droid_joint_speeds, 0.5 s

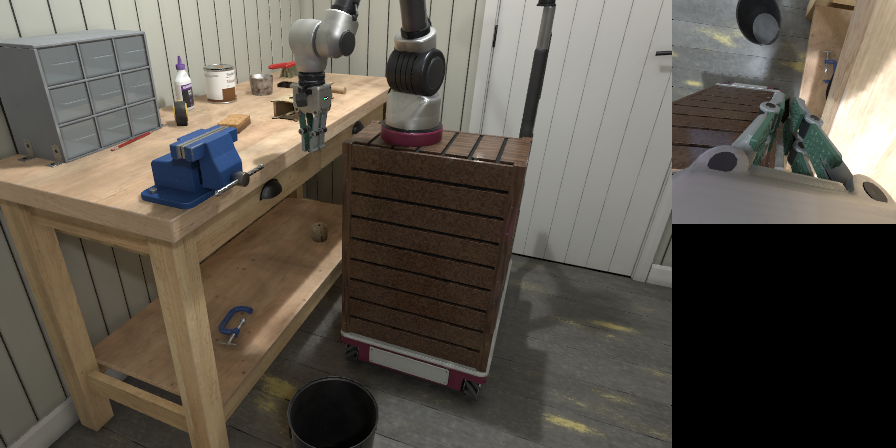R joints 18 10 140 -1 31 -6, 560 -252 909, -1 -1 -100, -17 -98 1, 11. Camera 1577 265 1277, -81 -36 -47, -41 91 0

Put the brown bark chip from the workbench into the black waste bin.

[-0.36, 0.55, -0.13, 0.00, -0.42, 0.36, 0.93]
